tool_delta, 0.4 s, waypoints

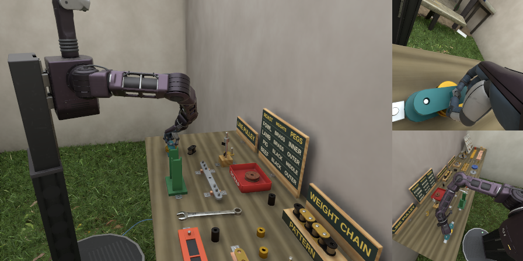R -117 559 1198, 0 100 -1, -84 0 54, 6, tips 15 25 90, 15 51 92, 6 38 53, -9 36 47, -18 35 43. Base. Camera 593, 0 37 93, 100 0 0

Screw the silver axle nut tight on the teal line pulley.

R502499500500499531503t500496501i500503500m500499501r500499501l501499500 B500500500
